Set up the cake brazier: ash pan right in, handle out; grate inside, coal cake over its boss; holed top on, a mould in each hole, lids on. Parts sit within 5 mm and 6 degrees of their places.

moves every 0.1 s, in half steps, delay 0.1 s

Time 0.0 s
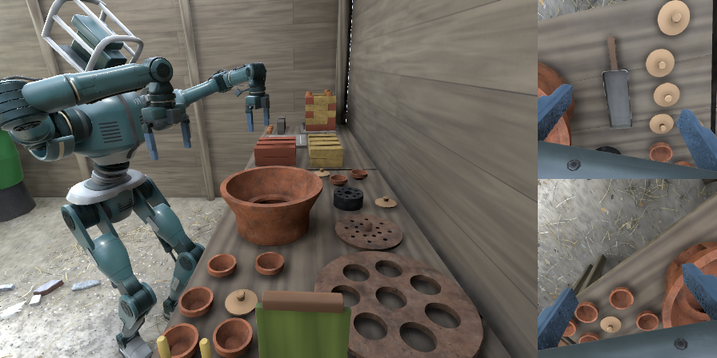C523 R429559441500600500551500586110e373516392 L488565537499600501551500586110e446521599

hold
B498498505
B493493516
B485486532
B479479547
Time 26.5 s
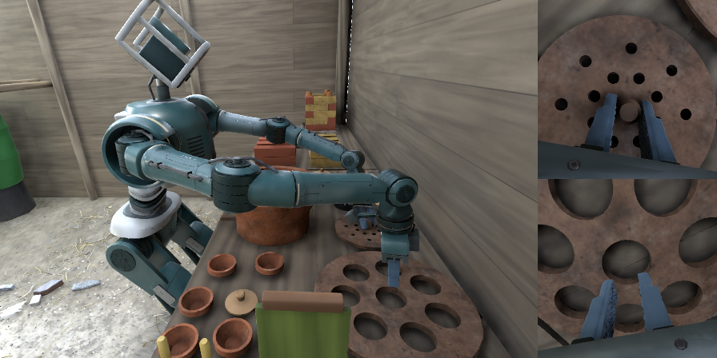C523 R562616369508600497535500594024e482553365 L573626440517590461409500460023e506561507

L494402505499512499500e512442530
L490392507500516500500e507436529
Re501498501 L488388508500518500500e504442519
L488390508500520500500e499448514
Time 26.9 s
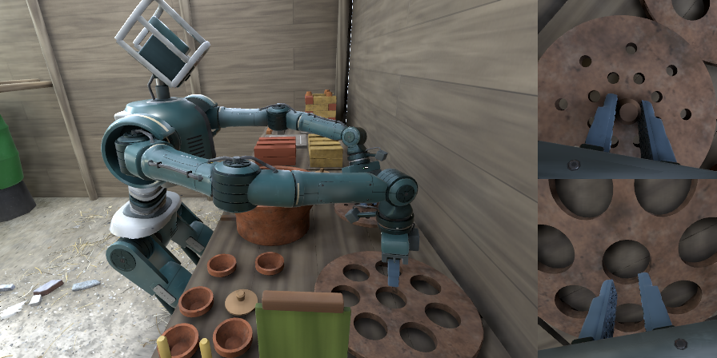C523 R562616369508600497535500594024e482552365 L572606441514590459405500468023e508550513

L485394514499520499500e501452521
L474400519499520499500e500448533
L451426535499520501500e497456571
L430456551500522500500e496466599
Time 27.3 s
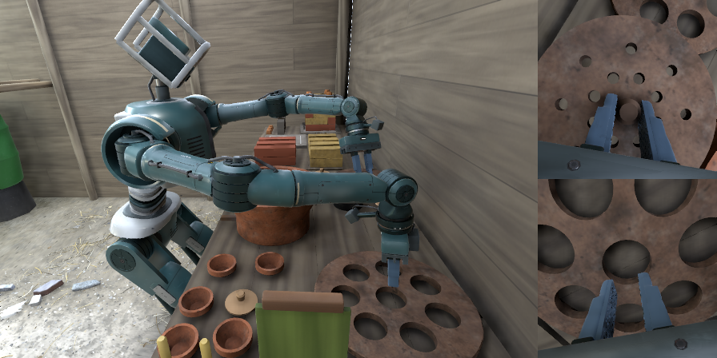C523 R562616369508600497535500594024e482552365 L567585445508590458401500483023e508539518

L416480556500520500500e490482610
L407492553499520501500e485486601
L403496546499520501500e481490588
L399496539500520500500e477490578
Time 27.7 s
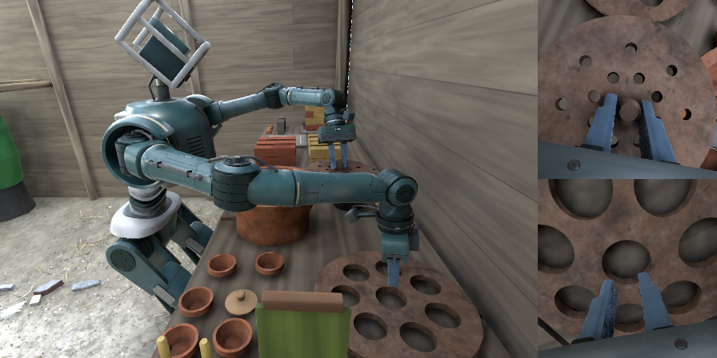C523 R562616370508600497535500594024e482552365 L548582456501590457400500499023e505534539

L396496529500518500500e478492564
L396498520499518501500e480494552
L395498510499520501500e483494538
L392498504500520500500e485492531
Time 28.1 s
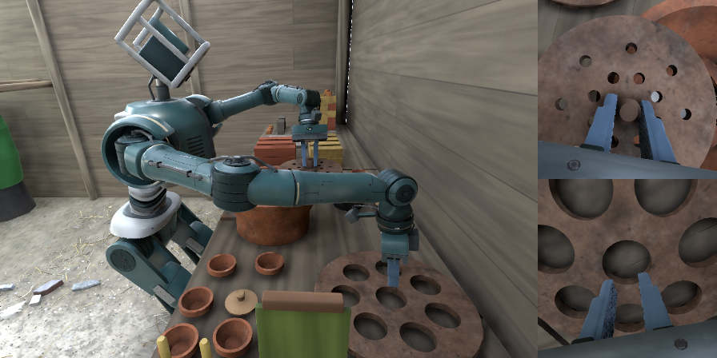C523 R562616369508600497535500594024e482552365 L526582462495590457401500513023e501532554

L393498496500520500500e490488515
L399498488499518501500
L413502485500516503500
L433504486500512500500
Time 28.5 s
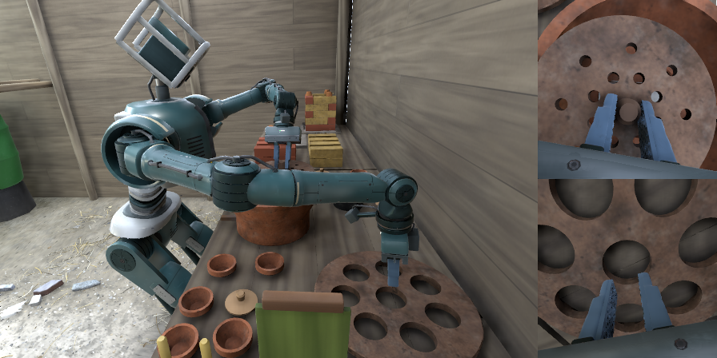C523 R562616369508600497535500594024e482552365 L504582460489590458404500526023e498530558

L462502491500508500500
L486498497
L500496500499500501500
hold
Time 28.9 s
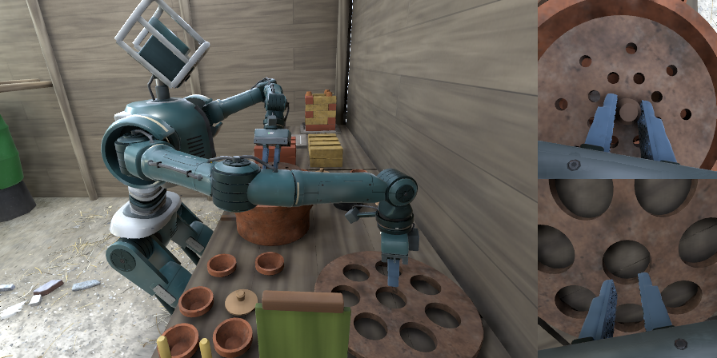C523 R562616370508600497535500594024e482552365 L497583459487590459405500531023e499529556

L501502501
L500530500
L500560500
L500576500
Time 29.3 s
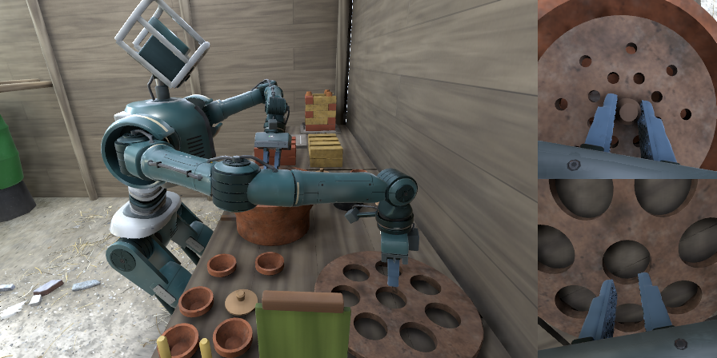C523 R562616370508600497535500594024e482552365 L497588459487590459405500531023e499531556

L500578500500498500500e509530495
L500576500e509532492
L500568500e507530493
L500548500e504522496
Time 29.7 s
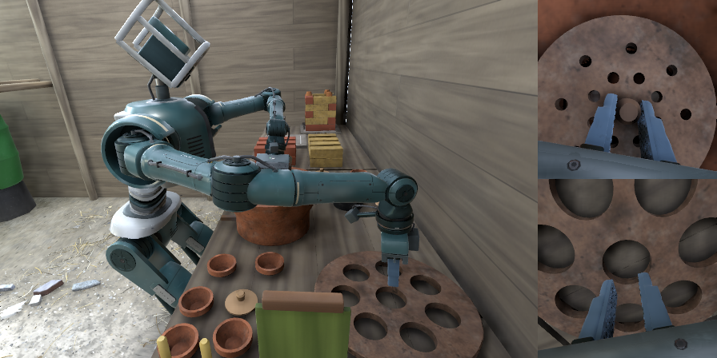C523 R562616369508600497535500594024e482552365 L497605458487590459405500530023e501539555

L499530501500500500519e503514497
L500514500
L500506503
hold
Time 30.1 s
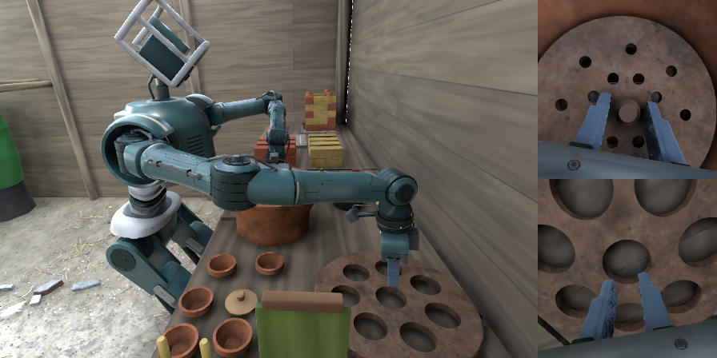C523 R562616369508600497535500594024e482552365 L497611458487590458405500530039e502542554

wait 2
L500500500
L500490500
L500474500
L500446500
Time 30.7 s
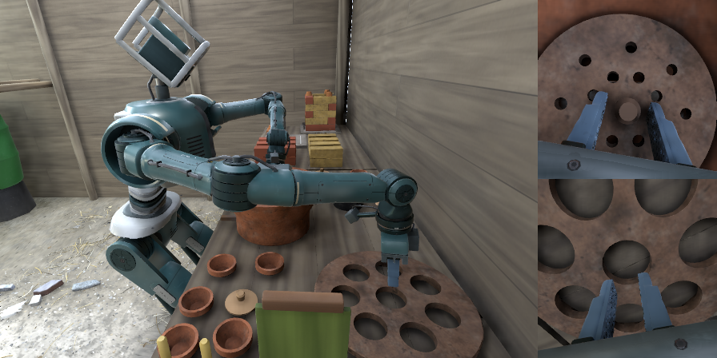C523 R562616370508600497535500594024e482552365 L497611458487590459405500530042e502542554

L500424500
L499408499
L503404503e486450508
L529428517504502499500e487464509
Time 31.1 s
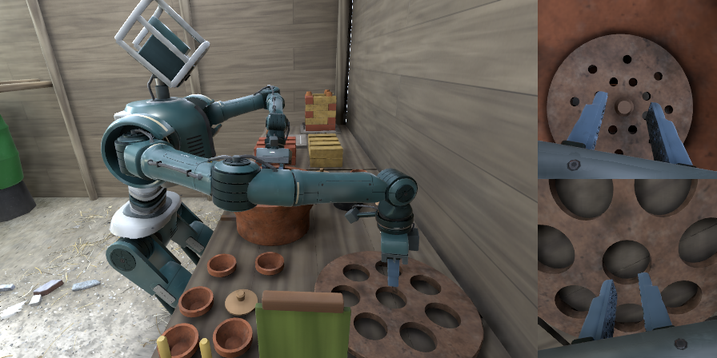C523 R562616370508600497535500594024e482552365 L497596458487590458405500530042e501536556

L560460532511502498514
L580486543513502496500
L590498547514502495500
L596504550516502496500
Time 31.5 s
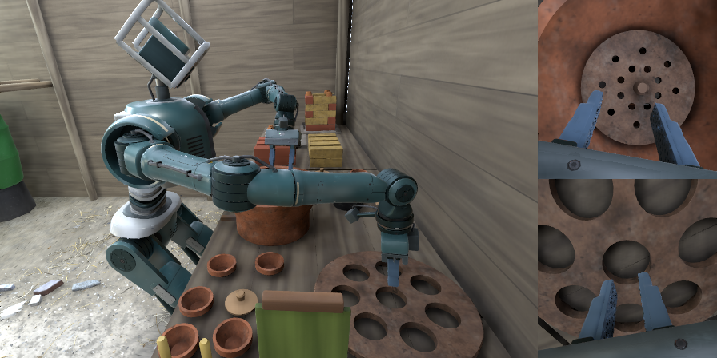C523 R562616370508600497535500594024e482552365 L508585464489593464405500531056e499531558

L596506550517502495500
L594506549516502494500e505496487
L594506552514500492500e506494483
L594512552516500494500
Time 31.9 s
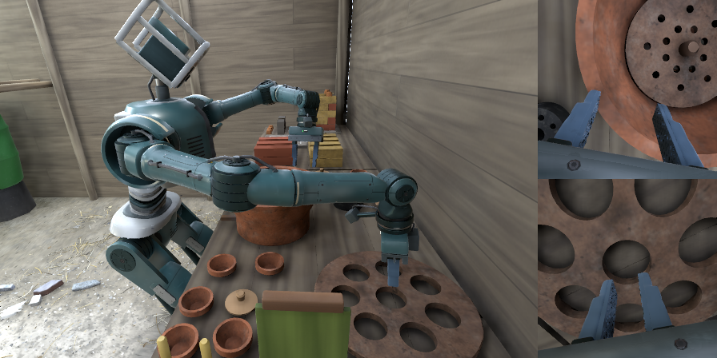C523 R562616370508600497535500594024e482552365 L529586475491596475406499533056e499531556

L592522549516502494500
L583544543517502492500
L575562540517502492500
L567576537516502494500
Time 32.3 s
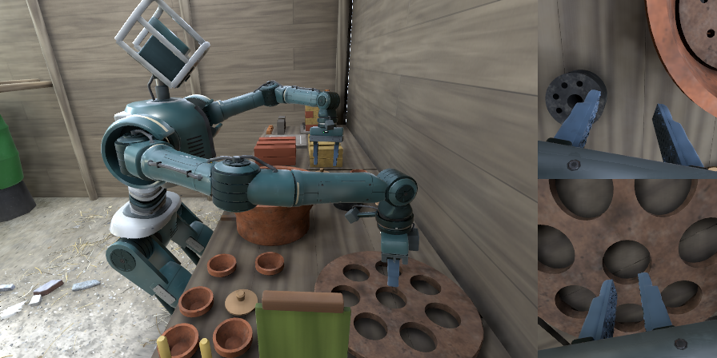C523 R562616369508600497535500594024e482552365 L548591486495599487406500534056e502533551

L560580532514502495500e514534468
L547574524513502493500e513530469
L535558517509500495500e508524476
L518534511504500496500
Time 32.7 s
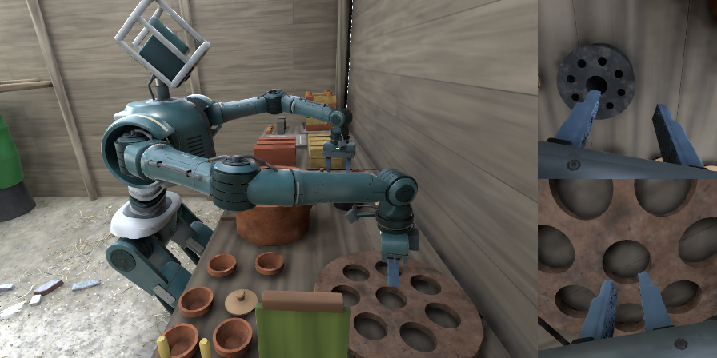C523 R562616369508600497535500594024e482552365 L561607493498600498406499535056e506541544

hold
L500500500
hold
L500502500
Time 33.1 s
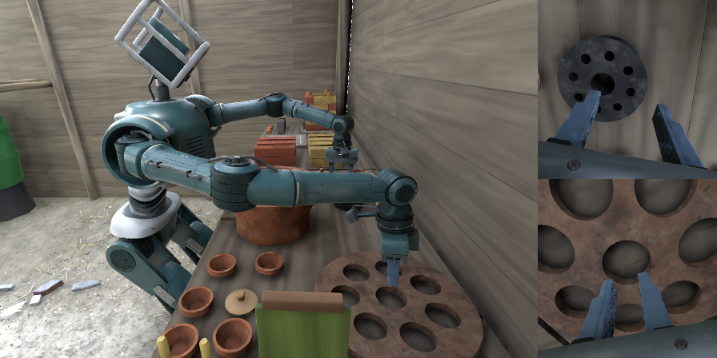C523 R562616370508600497535500594024e482552365 L563611495500600500407500536056e506542542

L499518499
L497538497
L497550497
L499550499
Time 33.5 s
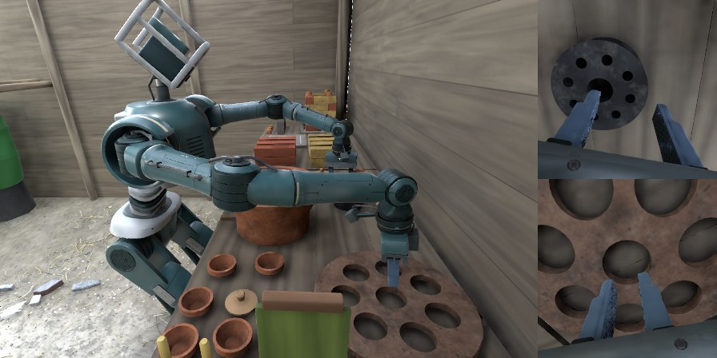C523 R562616369508600497535500594024e482552365 L563617494500600499406500535056e506545542

L500542500
L500532500501500501460
L499520499501500501460
L500508500500500500460
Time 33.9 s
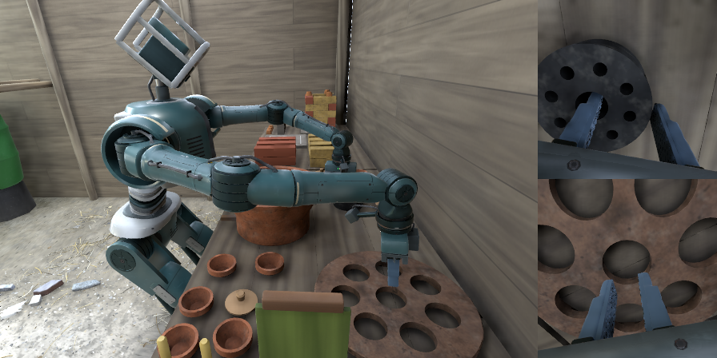C523 R562616370508600497535500594024e482552365 L562625494499600500406499535046e507550541

L500502500499500499460
L500502500499500499490
L500502500500500500490
L500500500500500500490
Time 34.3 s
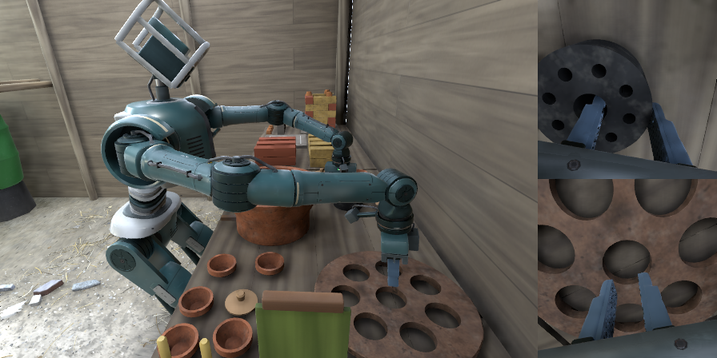C523 R562616369508600497535500594024e482552365 L562625494499600500406499535042e507550540

L500490500
L500476500
L499454496499502499500e497472508
L493436490500504497500e495460510
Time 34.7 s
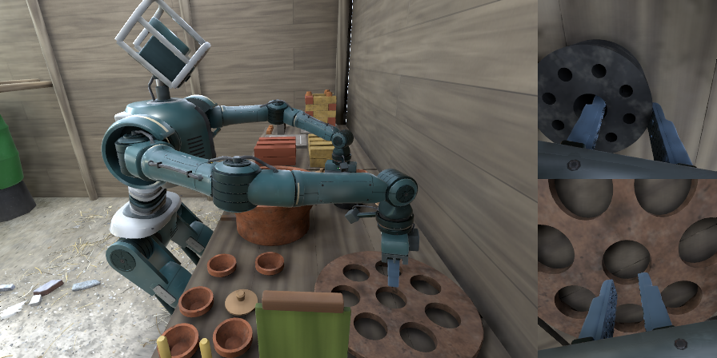C523 R562616370508600497535500594024e482552365 L562623494499600500407499535042e507549541

L485420481500506497500e497452506
L478412477499510499500
L473408471499512499500
L467406468500512500500
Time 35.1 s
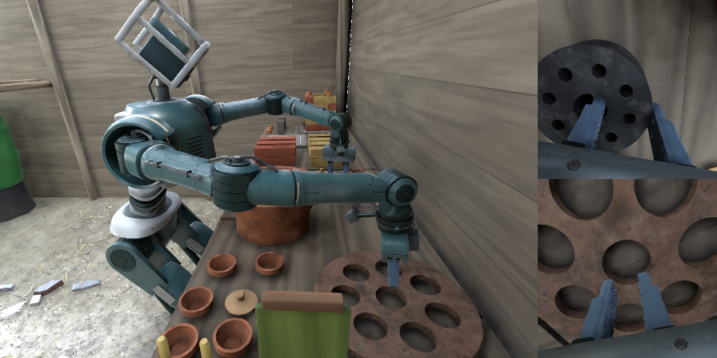C523 R562616369508600497535500594024e482552365 L559606490500600500409500541042e506540542

L466404466500514500500
L463408466500514500500e490450493
L452418463499514499500e490450493
L441430457499514499500
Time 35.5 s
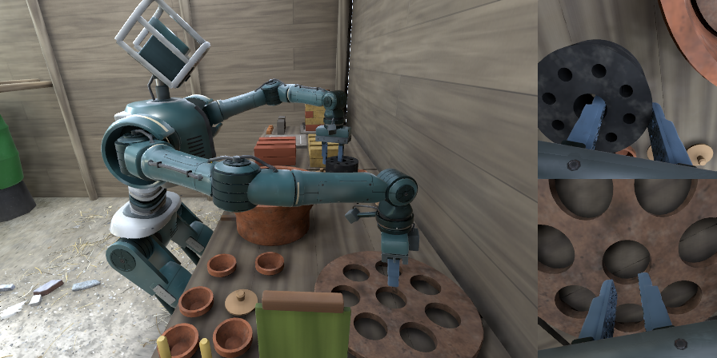C523 R562616370508600497535500594024e482552365 L551586483500600500413499550042e504530541

L427456453500516500500
L416480450500514500500
L408494454500514500500
L404496461500514500500e493482498
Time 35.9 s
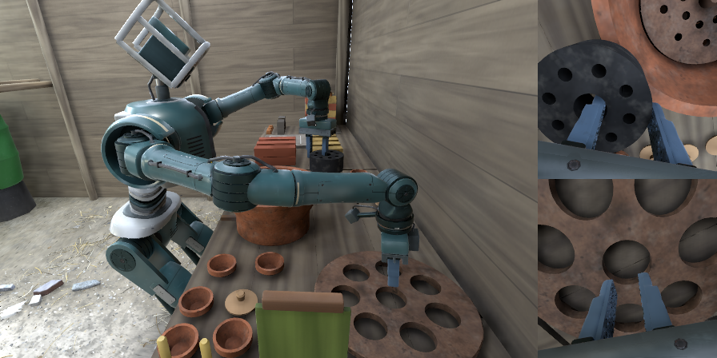C523 R562616369508600497535500594024e482552365 L534579472500600501419500559042e502524540

L401496469497514500500e492480500
L400498475497512500500e493482501
L403498484500512500500e494484500
L404500491500512500500e494486500
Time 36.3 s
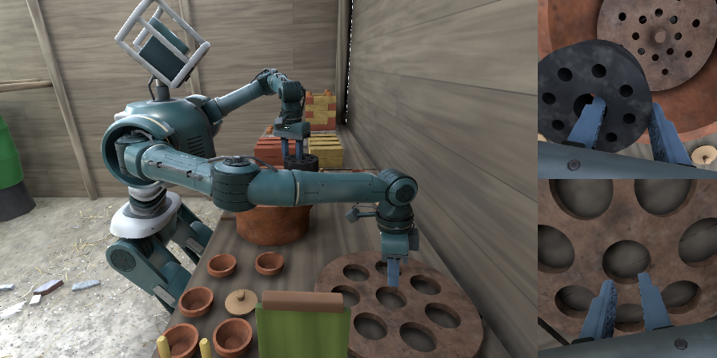C523 R562616370508600497535500594024e482552365 L513579466500600500426500567042e501520540

L414504495499512501500e494488500
L429506500499510501500
L446506501500508500500
L460506501
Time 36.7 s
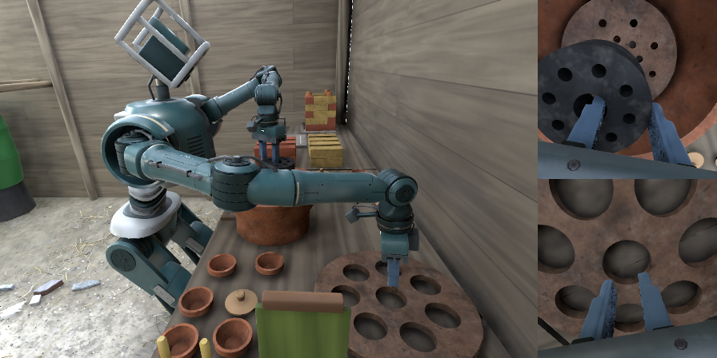C523 R562616370508600497535500594024e482552365 L496580465500600501432499573042e500518540

L480504499499502499500
L494500500
hold
hold
R500524500500502500500 L501524501
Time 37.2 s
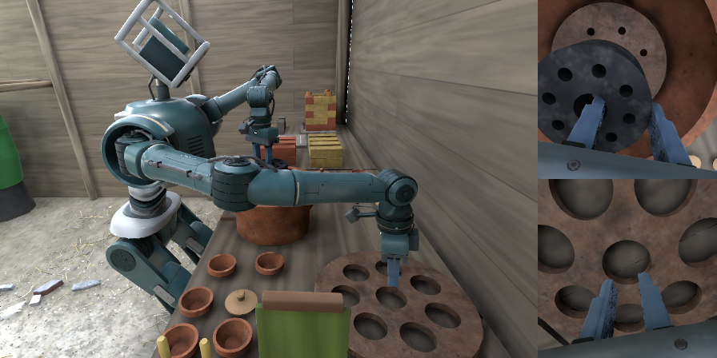C523 R562616370508600497535500594024e482552365 L492581465500600500433500574042e500517539

R500548500 L503552500500502500500
R503562500 L503566500
R504560499 L501564499
R501552499 L500562500
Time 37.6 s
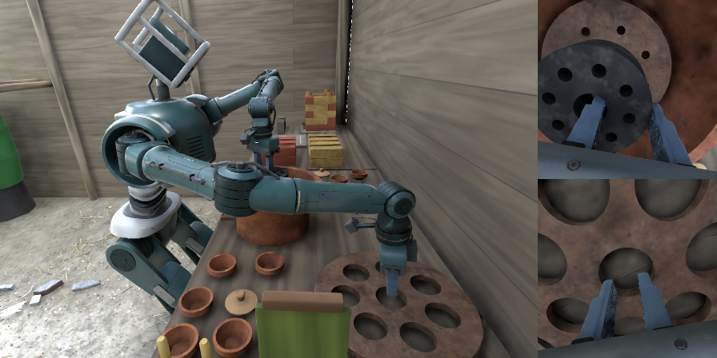C523 R562624370508600497536500593024e483556366 L492591465500600501434499575042e502522538

R501540499501500499532 L500556500e510526496
R501524499 L500540500e506516495
L500526500499500499511e503508497
R501500501 L500514500e501504499
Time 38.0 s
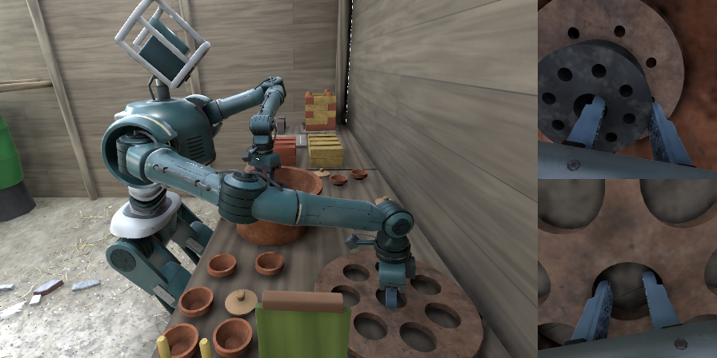C523 R562633369508600497536499593038e484561369 L492603465500600501434499575042e504528537

Le500500500
L499502501
hold
hold
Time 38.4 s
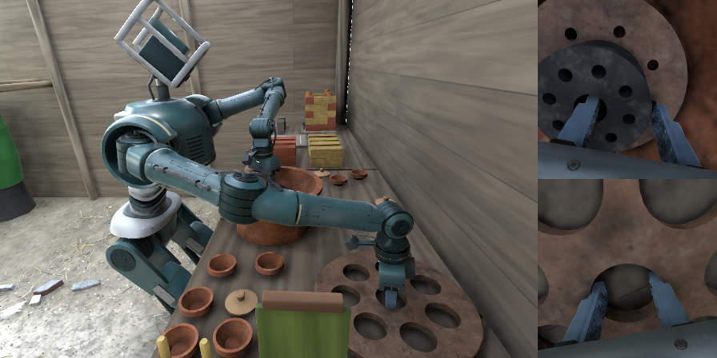C523 R562633369508600498536499593044e484561369 L492605465500600500433500575053e505528536

L500498500
R500494500 L500490500
R500488500 L500478500
R500478500 L500462500
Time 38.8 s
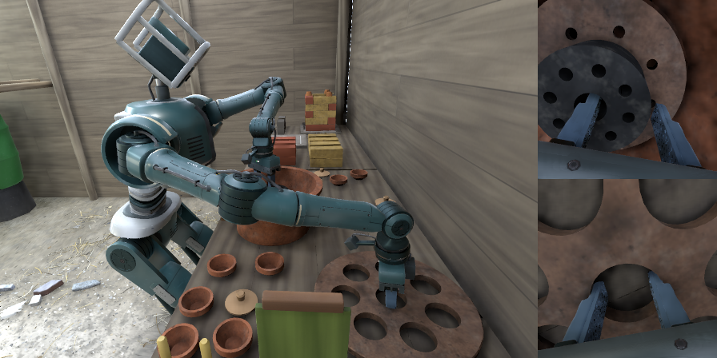C523 R562633369508600498536499593044e484561369 L492603466500600500433500575053e504528537

R500466500 L500446500
R497442506 L499432501
R494420514500500500500 L501428507500502500500
R485404525 L524442526503506497500
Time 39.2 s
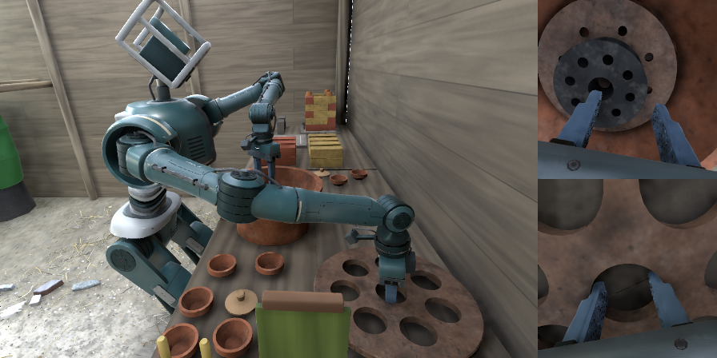C523 R562628370508600497536500593044e483559367 L493591465500600500434500575053e502523538

R477398535 L550466549505510493540
R473394541 L571484565506510492500e484498556
R469390545 L579498574507512490500
R467390550501500499500 L582504577509514489500
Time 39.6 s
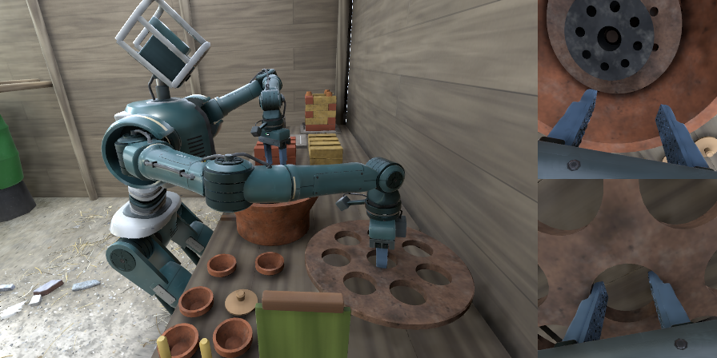C523 R557609377508600497536500593044e479550361 L505585476504600504439500579068e499520547

R464394552 L583504575508514488500
R459408562 L583504575506512489500
R450424573e489460494 L582506574506512489500
R443448586 L582514574508514488500
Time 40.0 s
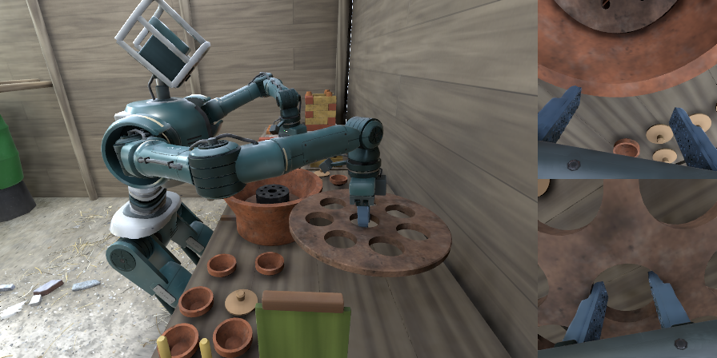C523 R549591389508600497537500593044e476541358 L523586493512599508447500585093e495524559

R439466590500500500500 L581518572508514488500e485514533
R437480594 L581526572506512489500e486516529
R437482594 L579530571505512487500
R437484594 L578532570505514487500
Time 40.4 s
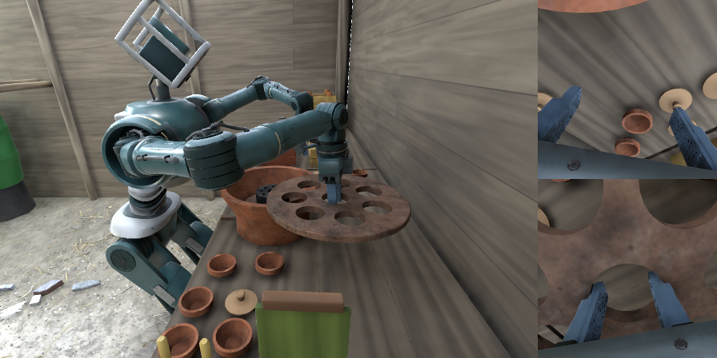C523 R535587407508600496538500593044e475537357 L541591508521597511456500590093e492528567

R437484594 L579532568505514487500
R437484594 L579534568505512487500
R437484594 L579534568505512487500
R437486594e528478542 L579532568503514486500e498520507
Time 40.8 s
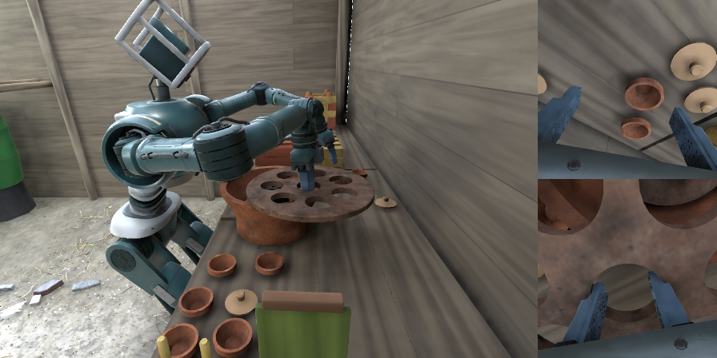C523 R522586426508600496538500593044e479536362 L558598523530595512465500594093e491534571

R437486594 L578532567503514486500e501520504
R438486592 L578532567503514486500e507526499
R441486590 L580534565503514486500e509526495
R447488579 L580532565502512487500
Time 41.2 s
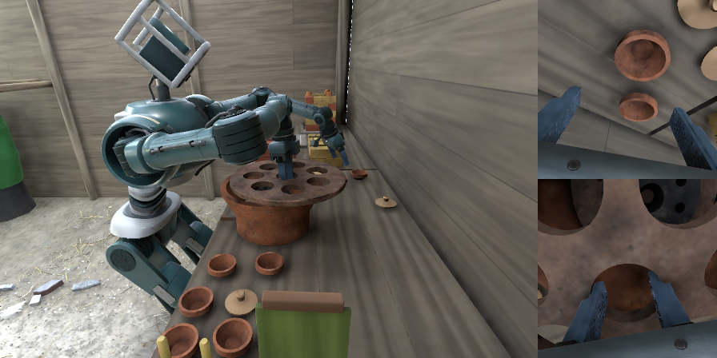C523 R508586446508600497538500593044e485532372 L575606539540591511475500597093e491539572

R455492566 L578532561502512487500
R465494551 L567532549502510487500
R476496539501500501500 L554528537500508492500
R486492521 L530516518500504494500
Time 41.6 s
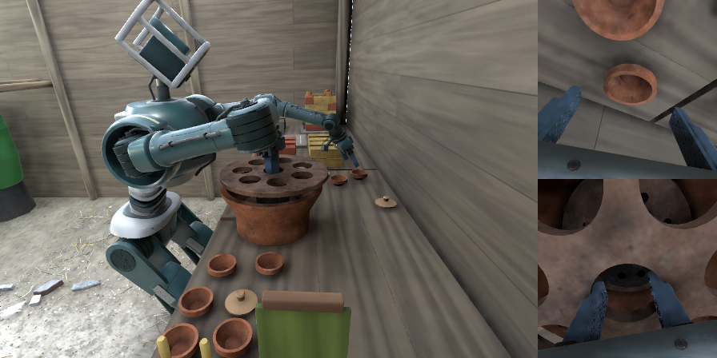C523 R499587459508600497537500593044e490530384 L590613552547588509483499599093e494546569

hold
hold
hold
hold
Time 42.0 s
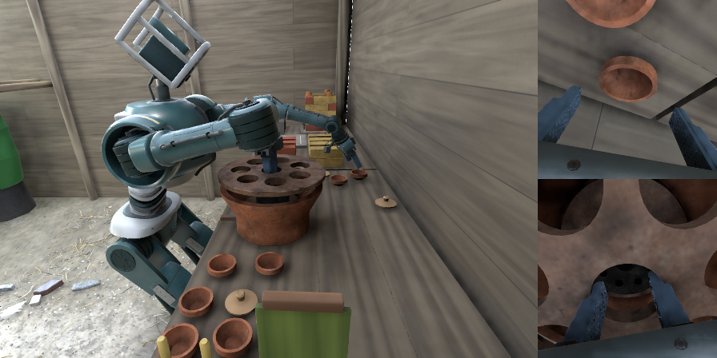C523 R498587460507600497537500593044e491530386 L593615553549587508484500599093e495548567

hold
hold
L499498499
hold
L497498500
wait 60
R497500500500498497500 L510516502
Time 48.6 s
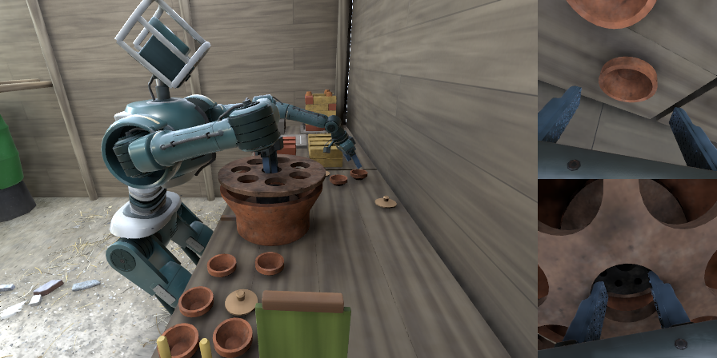C523 R498587460507600497537500593044e491531386 L593614553549587508484500599093e495548567

R494510500499498496500 L520534504500502500500
R493514498497498497500 L524546505
R497512500499498499500 L524544505499500499500
R497512500 L520538504
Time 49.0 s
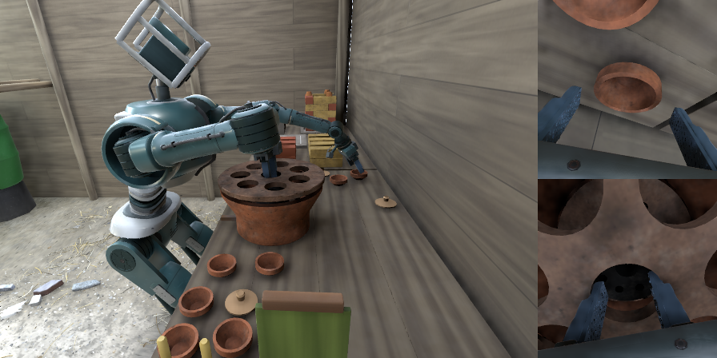C523 R498591460510599497536500593044e491532386 L597622554549587508485500599093e498553563

R497512500 L515530502500500500460
R497504500 L510516502500500500460
R499500501499500499490 L504504502500500500460
R500502500499500499490 L501500501501500499460
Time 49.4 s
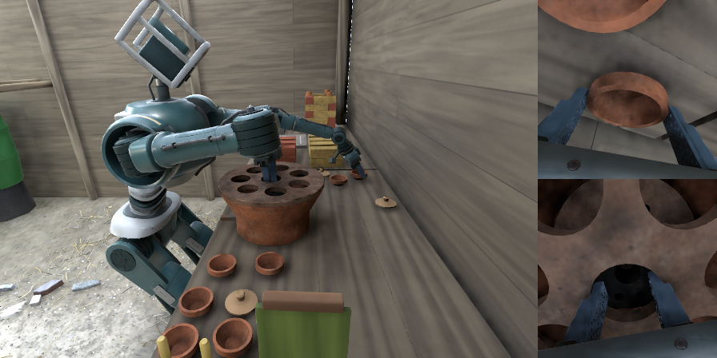C523 R498594460510599497536499593042e492534386 L600628554549587507485501599078e501559556

R499504499500500500486 L500500500501500499490
L500500500500500500490
L500498500500500500490
L500488500
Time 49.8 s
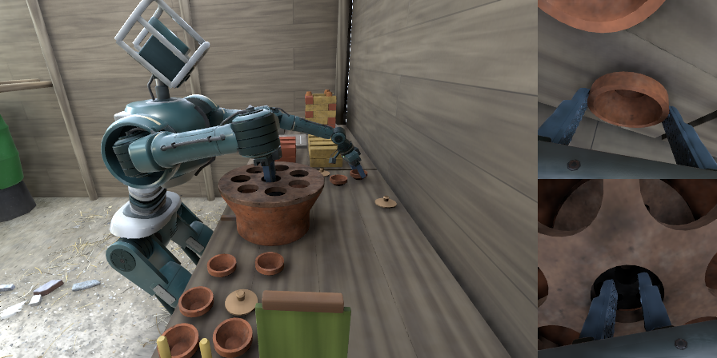C523 R497595460510599497536499593024e492534386 L600628554549587508485500599077e501559556

L499474499
L490454490e492464524
L478440477e486446535
R500492500 L461436457499502501500
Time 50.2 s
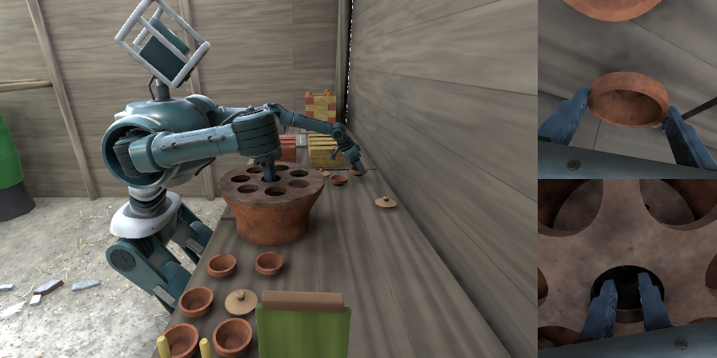C523 R497595460510599497536499593024e492534386 L599621553550586508485500599077e500555559

R500482500 L446440441
R500466500 L438446432500502500500
R496456496 L435450430500502500500
R483456472501508504500 L435454430
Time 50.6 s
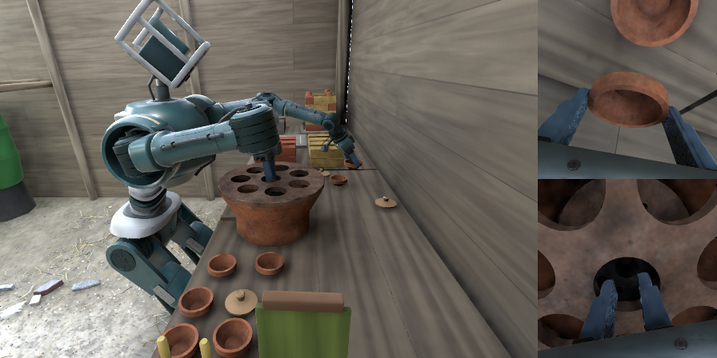C523 R497590460510599497536499593024e491532386 L587608540550586507486500599077e495544568

R468464445504516510540 L435454430499502501500e487468512
R458476425507522513540 L436452428499504501500e488468508
R452488413507524513540 L436452428e493468501
R450492410507524513540 L436454428500502500500e497470494
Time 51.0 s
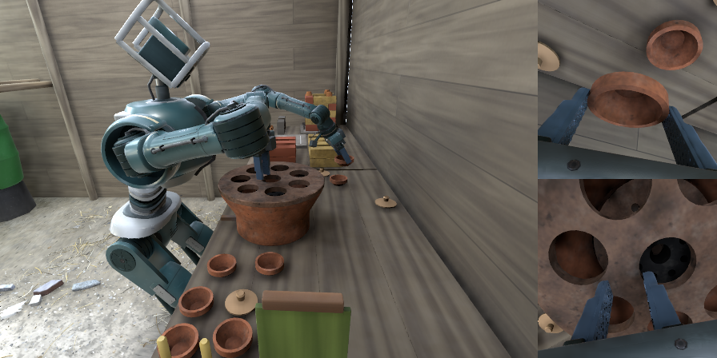C523 R491583447503600500547499588038e486530374 L573598525550587506488501599077e491537571

R450494410508524514540 L435454427e500470489
R450494410508524514540 L435452430501502501500e503470483
R450494410509524513533 L435452430500504503500e505468479
R450496413509524513500 L435454430e507468475
